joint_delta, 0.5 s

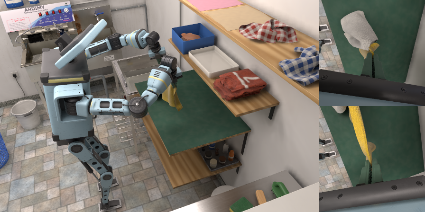R joints 91 25 -55 73 -107 100 -48, 593 -166 1162, 22 21 -95, 98 -3 21, 4. L joints 104 16 -78 66 80 -96 124, 593 99 1163, 22 -1 -98, 94 -26 22, 3. Torso joints 512. Base. Camera 154 -1411 2092, 20 75 -64, 95 -30 -5

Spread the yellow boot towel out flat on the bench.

R503503501499502500484496 L501498502495504495499497 B500500500
